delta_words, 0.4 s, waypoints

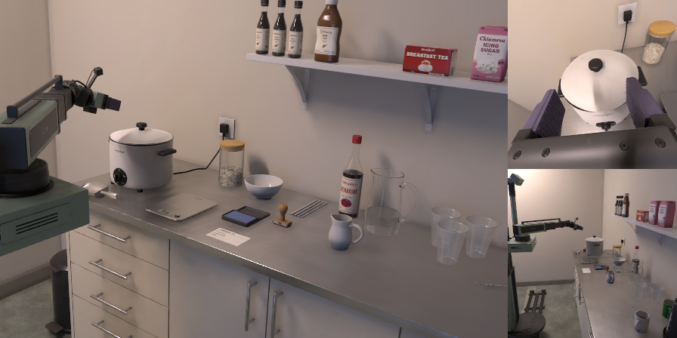R -506 392 1944, 51 32 79, 84 0 -54, 80. Base. Camera 737, 2 30 95, 100 -5 0

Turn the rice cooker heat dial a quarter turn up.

R left 8 near 12 tipaway 0 B500500500
